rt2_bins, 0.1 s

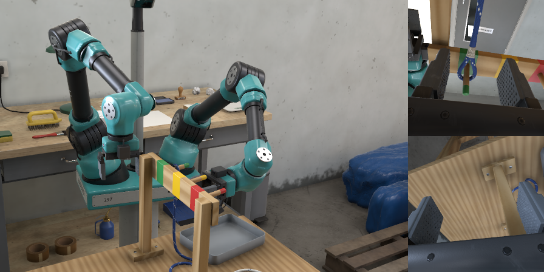R 593 -217 238, 0 0 -100, 0 100 0, 94. L 708 -27 209, 20 -98 -4, 98 20 -2, 60. Camera 1908 -526 816, -87 37 -32, 38 92 5

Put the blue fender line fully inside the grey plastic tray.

0 128 128 128 128 128 128 0 128 127 128 129 127 128 92
